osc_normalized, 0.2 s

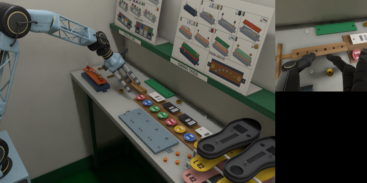R 817 141 60, 52 -17 -84, -27 -96 2, 35, tips 0 -30 176, 30 123 159, 0 28 178, -30 125 157. Base. Camera 68 -1015 783, 50 70 -51, 81 -58 -1

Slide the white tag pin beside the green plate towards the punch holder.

[0.330, 0.104, -0.033, -0.027, 0.016, 0.060, 0.54, 0.000, 0.000, 0.000, 0.000, 0.000, 0.000, 0.000, 0.000, 0.000, 0.000, 0.000, 0.000, 0.000, 0.000, 0.000]
